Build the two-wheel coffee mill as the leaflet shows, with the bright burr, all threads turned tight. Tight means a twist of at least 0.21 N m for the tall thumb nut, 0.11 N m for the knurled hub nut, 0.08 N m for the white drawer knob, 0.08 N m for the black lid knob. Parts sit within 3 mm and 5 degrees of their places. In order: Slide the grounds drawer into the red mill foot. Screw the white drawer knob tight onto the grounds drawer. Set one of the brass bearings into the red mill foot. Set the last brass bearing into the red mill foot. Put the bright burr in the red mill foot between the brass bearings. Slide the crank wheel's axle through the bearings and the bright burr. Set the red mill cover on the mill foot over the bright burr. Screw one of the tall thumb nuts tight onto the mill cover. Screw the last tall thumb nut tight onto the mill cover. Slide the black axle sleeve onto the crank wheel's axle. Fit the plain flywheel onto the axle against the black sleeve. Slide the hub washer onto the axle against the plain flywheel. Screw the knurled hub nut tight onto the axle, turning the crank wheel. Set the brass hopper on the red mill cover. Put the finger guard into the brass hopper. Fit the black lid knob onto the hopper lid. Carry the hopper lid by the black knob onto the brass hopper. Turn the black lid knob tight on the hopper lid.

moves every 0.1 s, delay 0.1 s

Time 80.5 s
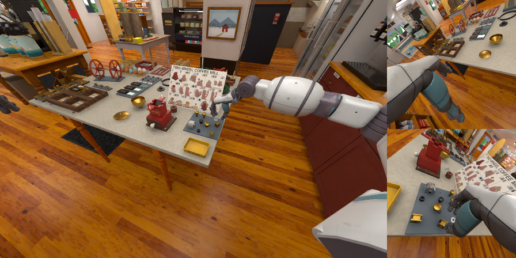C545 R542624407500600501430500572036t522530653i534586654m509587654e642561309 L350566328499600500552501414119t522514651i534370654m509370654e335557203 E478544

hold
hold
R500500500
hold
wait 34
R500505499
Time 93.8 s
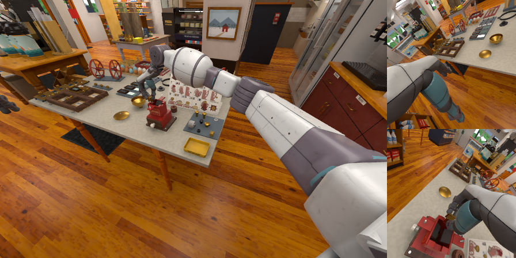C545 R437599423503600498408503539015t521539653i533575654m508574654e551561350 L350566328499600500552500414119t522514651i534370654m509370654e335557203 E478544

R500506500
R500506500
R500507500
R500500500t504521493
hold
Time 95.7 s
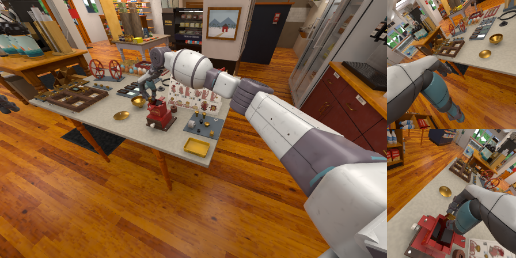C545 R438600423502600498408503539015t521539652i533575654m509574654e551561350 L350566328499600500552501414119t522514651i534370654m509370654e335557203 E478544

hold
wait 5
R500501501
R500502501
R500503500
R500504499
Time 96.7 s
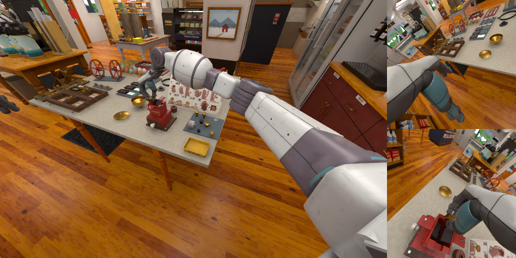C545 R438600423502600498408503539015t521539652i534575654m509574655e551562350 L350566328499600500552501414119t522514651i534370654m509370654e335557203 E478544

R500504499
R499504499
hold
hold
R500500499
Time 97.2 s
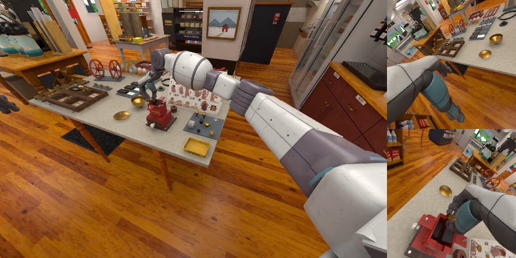C545 R437602423502600498408503539015t521539652i534575654m509575655e551563350 L350566328499600500552500414119t522514651i534370654m509370654e335557203 E478544

hold
hold
hold
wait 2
R500500500500501500500t503517495i499492497m500491496
Rt501506499i500497499m500496499
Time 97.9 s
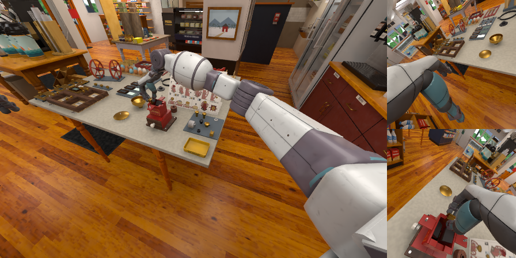C545 R437602423502600498408503539015t521539652i534575654m509575654e551563350 L350566328499600500552501414119t522514651i534370654m509370654e335557203 E478544

Rt500499500i500501500m499500500
Rm500501500
Ri500501500m500501500
Rt500500499i500501500m500501500
R500500500t500498500i500503500m500503500
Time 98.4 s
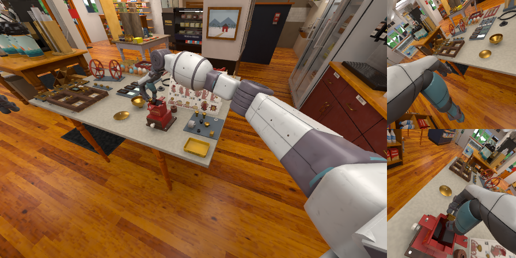C545 R437602423502600498408503540019t521537653i534577655m509576655e551563350 L350566328499600500552500414119t522514651i534370654m509370654e335557203 E478544

Rt501495500i500506500m500507499
Rt501494500
Rt501497500
hold
Rt500501500
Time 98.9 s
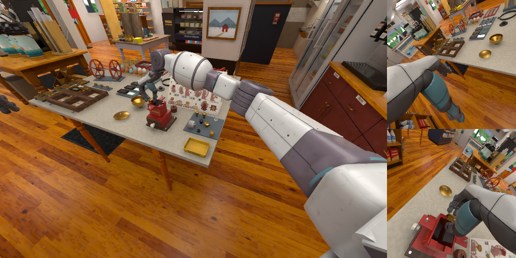C545 R437602423502600498408503540031t521531653i534583655m509583654e551563350 L350566328499600500552501414119t522514651i534370654m509370654e335557203 E478544

hold
hold
hold
Rt500501501
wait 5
R500499500
R500494500
R500487500t500498500i500502500m500501501
R504477499t500497500i500503500m500503501
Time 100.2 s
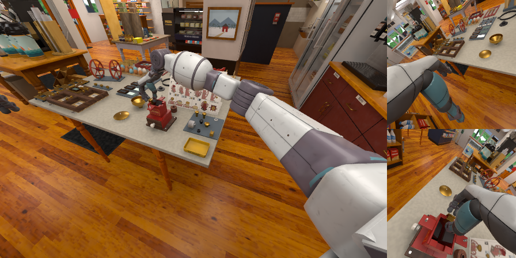C545 R437601423502600498408503540030t521533654i534583655m509583654e551562350 L350566328499600500552500414119t522514651i534370654m509370654e335557203 E478544

R511473496m500503500
R530479489e535493501
R548492481e556501497
R561501478500500500500e568507493
R563505477e569509488
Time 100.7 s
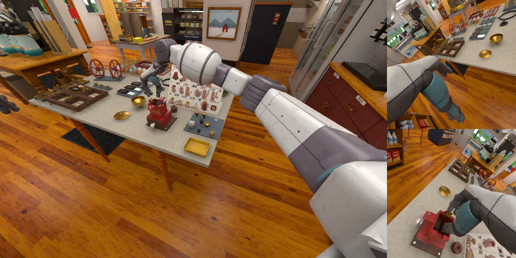C545 R451592417503600499408503540035t521530654i534586655m509586654e571560349 L350566328500600500552500414119t522514651i534370654m509370654e336557203 E478544

R562512477e567511484
R560517477499500500500e564510481
R558522477e561510478
R558525478e559509475
R558528478499500500500e558507472
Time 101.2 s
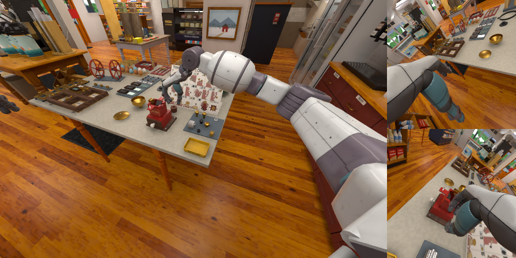C545 R480599405502600500409502540036t521530654i534586655m509586654e602565339 L350566328500600500552501414119t522514651i534370654m509370654e336557203 E478544

R558528478500500501500
R558528478
R558527478
R557527478
R555527479
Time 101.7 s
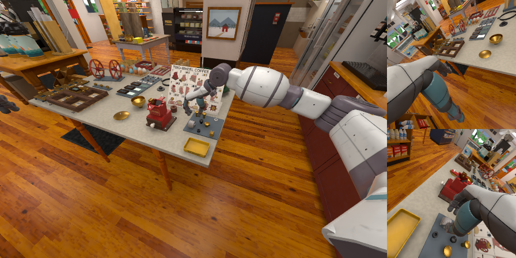C545 R506611395501600501409501540036t521530654i534586655m509586654e624566325 L350565328499600500552501414119t522514651i534370654m509370654e335557203 E478544

R550524481500500500500
R542520484e532487471
R529514489
R518509494
R508506497
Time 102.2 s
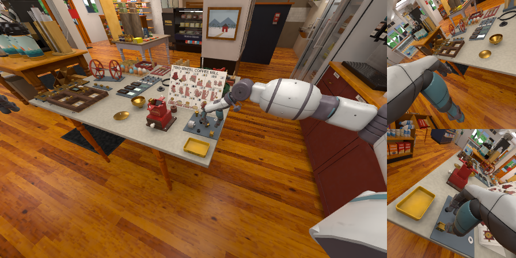C545 R529623386501600501408500540036t521530654i534586655m509586654e643562308 L350566328499600500552501414119t522514651i534370654m509370654e335557203 E478544

hold
hold
hold
hold
hold
hold
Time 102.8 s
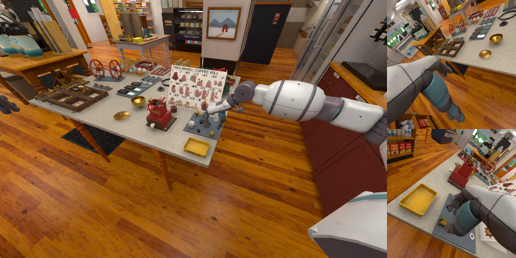C545 R530624385501600501408501540036t521530654i534586655m509586654e644562308 L350566328499600500552501414119t522514651i534370654m509370654e335557203 E478544

R499500500
hold
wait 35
R500505500
R500512500
R500521500500500501500
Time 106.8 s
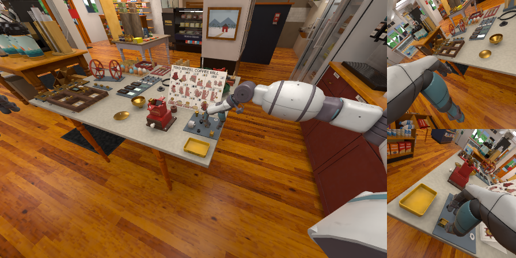C545 R530626385501600501408501540036t521530654i534586655m509586654e643562308 L350566328499600500552501414119t522514651i534370654m509370654e335557203 E478544

R499525500
R499526500
R499522500t500504500i500498500m500499500
R500517500t500507500i500495500m500496500
R501511500
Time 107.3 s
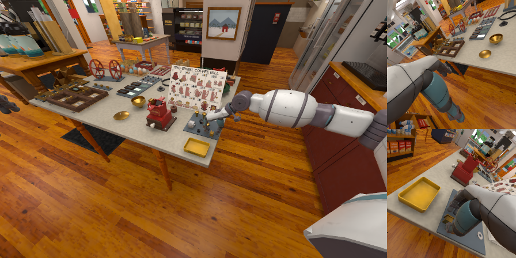C545 R530637386500600501408500540031t521533654i534584655m509585654e642566308 L350566328499600500552500414119t522514651i534370654m509370654e335557203 E478544

Rt500506500i500495500m500496500
R500501500500499500500t500505500i500495500m500496500
R500500500500500500500t500505500i500495500m500496500
Rt500505500i500495500m500496500
Rt500500499i500499500m500495500
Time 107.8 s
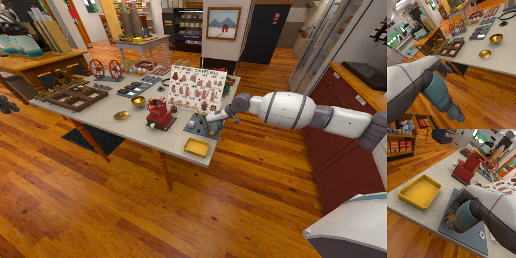C545 R530638386500600501408500540018t521540654i534578655m509579654e642567308 L350566328499600500552501414119t522514651i534370654m509370654e335557203 E478544

Rt501506498i499497499m500498499
Rt502515495i499493497m500495497
Rt502524492i498489496m500493496
Rt502525491i498489496m500491496
Rt502523492
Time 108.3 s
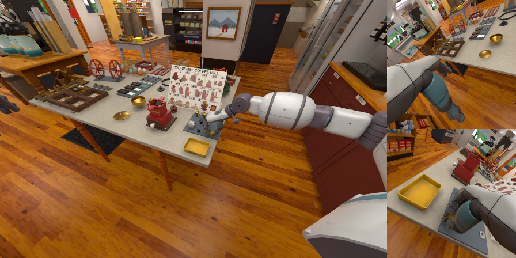C545 R530639386500600501408500540015t521542653i534577654m509578654e642567308 L350566328499600500552500414119t522514651i534370654m509370654e335557203 E478544

hold
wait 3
R500492500
R499484500
R493472503
R484466506e492494511
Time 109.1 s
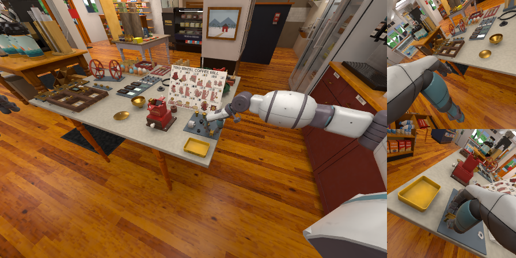C545 R530635386500600501408500540015t521542653i533577654m509578654e642565308 L350566328499600500552501414119t522514651i534370654m509370654e335557203 E478544

R466463513e478500524
R450466519e464507534
R439469523e453511540
R437469524e448507540
R439470523e446504538
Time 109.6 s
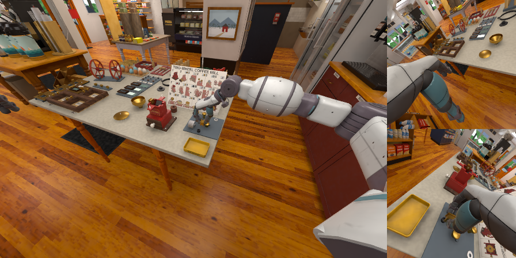C545 R509617394500600500408500540015t521542653i533577654m509578654e625567324 L350565328499600500552501414119t522514651i534370654m509370654e335557203 E478544

R439469522e445500535
R440469522e443497533
R439469523e441494531
R439469523e440491528
R439470523e438489525
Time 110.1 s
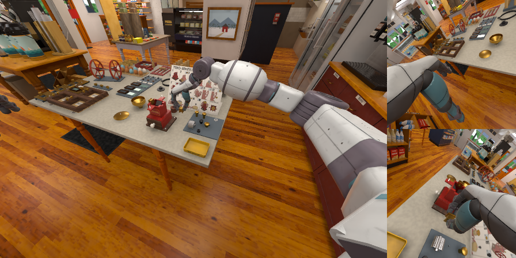C545 R482604405500600500408500540015t521542653i533577654m509578654e602567338 L350566328499600500552501414119t522514651i534370654m509370654e335557203 E478544

R441471522e439487521
R446478520t504522492m499490496e443488516
R464495513
R484512507
R499517502
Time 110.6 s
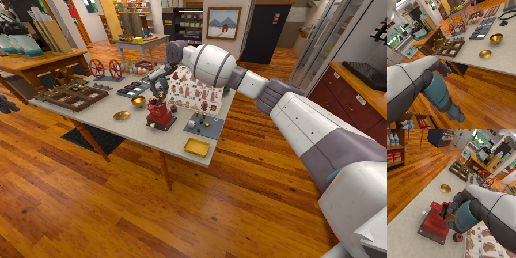C545 R455593415501600500408501540015t522542653i533577654m509578654e573562348 L350566328499600500552500414119t522514651i534370654m509370654e336557203 E478544

R502508501501501501500
hold
hold
hold
hold
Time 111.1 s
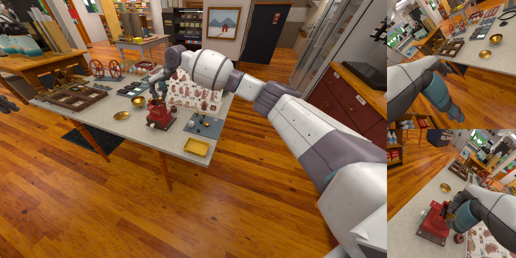C545 R454596416500600501409500541015t522542653i533577654m509578654e574563348 L350566328499600500552501414119t522514651i534370654m509370654e335557203 E478544

hold
hold
hold
hold
hold
